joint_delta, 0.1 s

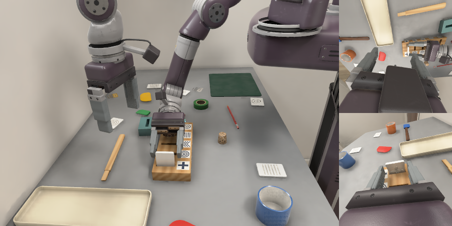R joints -43 91 21 45 -76 -61 -156, 309 300 64, -29 88 -37, 95 31 0, 62. L joints 35 27 26 102 0 24 -35, 359 399 230, 0 0 -100, 0 -100 0, 94. Torso joints 817. Base. Camera 57 763 484, 39 -78 -49, -91 -41 -6

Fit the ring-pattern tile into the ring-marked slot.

R511427536556499491480500
